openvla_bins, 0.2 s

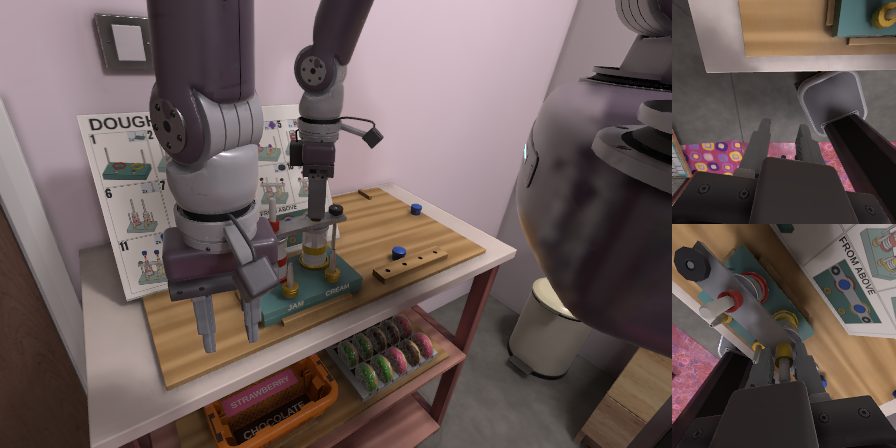R -35 -31 613, -6 87 49, -6 -49 87, 28. L -113 114 371, -8 87 49, 92 -12 36, 33. Base. Camera 438, 7 -87 -49

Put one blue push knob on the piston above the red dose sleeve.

128 123 125 128 128 128 93 128 128 128 128 128 128 88 128 128 128
